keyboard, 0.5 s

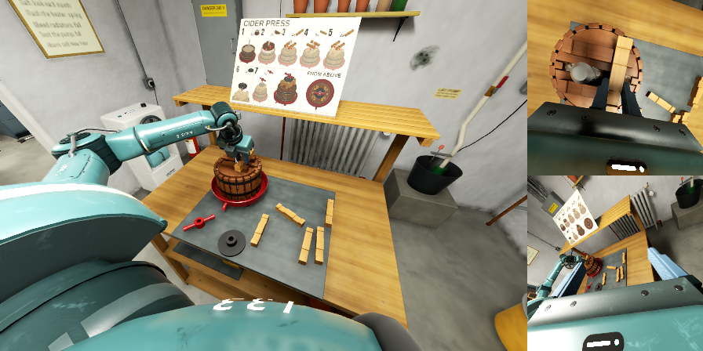R 365 60 -67, 4 33 94, 90 39 -18, 110. L -78 379 539, 14 92 36, 93 0 -37, 22. Base. Head 32 40. Camera 583, 0 65 76, 100 0 0

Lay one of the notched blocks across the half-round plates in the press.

L> f4 e1 z15
